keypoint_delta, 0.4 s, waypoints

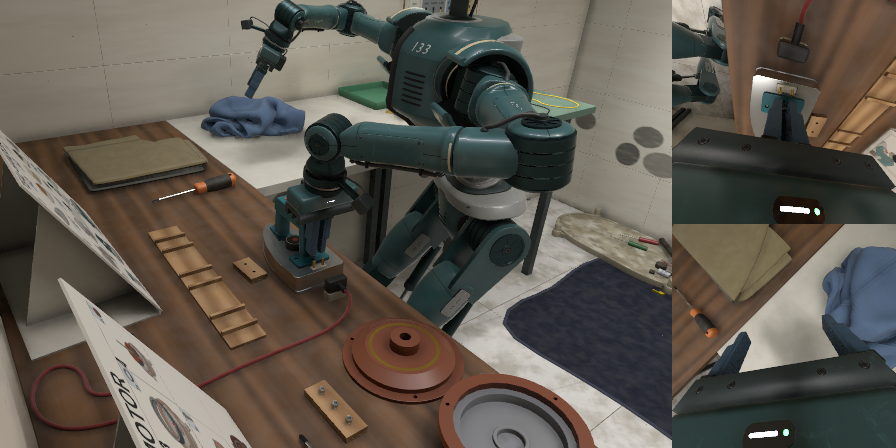R -208 377 1432, -48 87 -4, -8 0 100, 100. L -14 484 811, -8 99 11, -82 0 -57, 8. Base. Camera 558, 2 48 88, 100 -4 0

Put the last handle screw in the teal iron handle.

R500500500 L499505502503500502496500497 B500500500
